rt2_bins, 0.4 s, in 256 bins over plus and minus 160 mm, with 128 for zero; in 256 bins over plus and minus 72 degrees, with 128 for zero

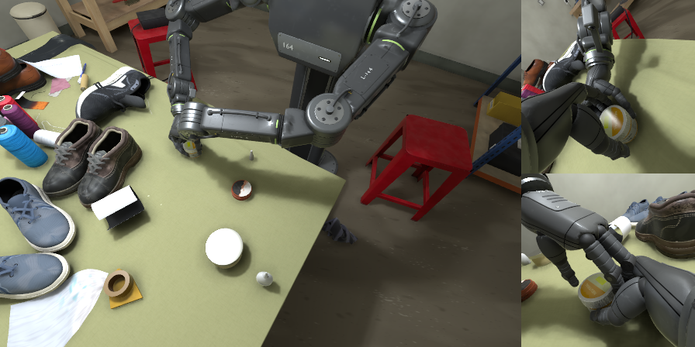R 456 -201 18, 17 81 -56, 98 -20 0, 27, tips 13 10 105, 13 62 105, 5 37 52, -8 36 47, -19 35 43. L 455 -194 46, 0 -1 -100, 27 96 0, 65, tips 13 0 104, 20 -78 106, 5 -77 105, -8 -34 52, -18 -33 47. Camera 774 231 624, -49 -27 -83, -53 85 4

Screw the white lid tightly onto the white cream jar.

0 128 128 128 128 128 128 216 128 128 128 128 128 128 128 128 128 128 128 128 128 128 128 129 128 134 128 128 147 32 128 128 128 128 128 128 128 127 128 128 128 130 127 128 129
